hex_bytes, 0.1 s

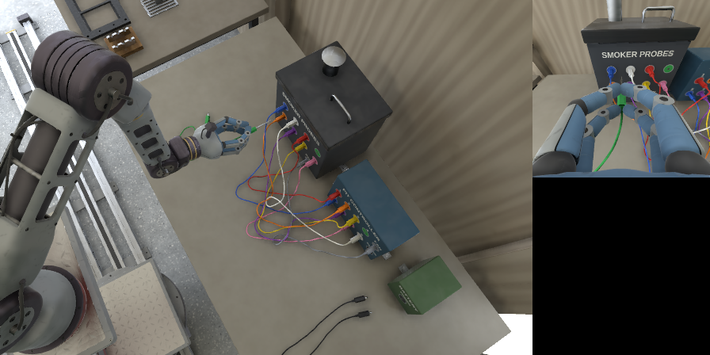R -61 964 468, 81 35 47, 50 0 -86, 0, tips 19 -6 145, 18 6 145, -18 10 146, -18 -9 146. Base. Camera 1175, 0 95 32, 100 0 0

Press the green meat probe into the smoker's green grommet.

81E92884D8078137EDFFF800800800800800800800800800800800800800800800
